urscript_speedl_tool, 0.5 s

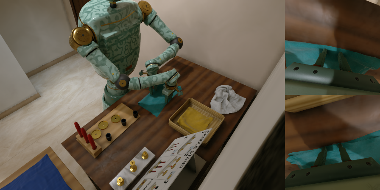R 153 883 809, -2 100 4, -66 2 -75, 38. L 57 883 891, 7 100 -5, 64 -1 77, 37. Base. Camera 897, -2 72 69, 100 2 0

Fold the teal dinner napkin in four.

speedl(in_tool([0.001, -0.001, 0.000, 0.00, 0.00, 0.00]), a=5) # right
rq_move(179) # right
speedl(in_tool([-0.001, -0.001, 0.001, 0.00, 0.01, 0.00]), a=5) # left
rq_move(179) # left
set_base([0.000, 0.000, 0.000])
